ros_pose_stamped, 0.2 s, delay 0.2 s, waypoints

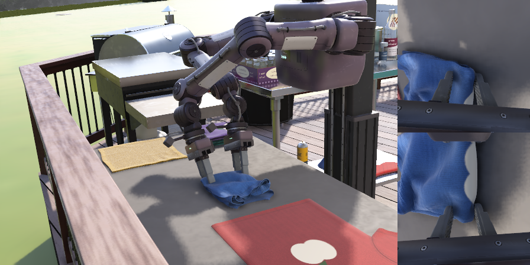R 385 86 824, 15 42 -89, 8 -91 -41, 35. L 498 87 824, -9 42 -90, -1 -91 -42, 34. Base. Camera 987 1262 1375, -35 -89 -30, -92 39 -7
right_pose: {position: {x: 0.3854, y: 0.0862, z: 0.8237}, orientation: {x: -0.973, y: -0.023, z: -0.081, w: 0.215}}
right_gripper: {position: 0.0347}
left_pose: {position: {x: 0.4983, y: 0.0870, z: 0.8241}, orientation: {x: -0.975, y: -0.004, z: 0.044, w: 0.217}}
left_gripper: {position: 0.0343}
base: {forward: 0.0000, left: 0.0000, turn_left: 0.000}

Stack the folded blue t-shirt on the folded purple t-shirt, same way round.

right_pose: {position: {x: 0.3857, y: 0.0907, z: 0.8211}, orientation: {x: -0.972, y: -0.025, z: -0.085, w: 0.216}}
right_gripper: {position: 0.0248}
left_pose: {position: {x: 0.4982, y: 0.0892, z: 0.8224}, orientation: {x: -0.976, y: -0.004, z: 0.041, w: 0.215}}
left_gripper: {position: 0.0243}
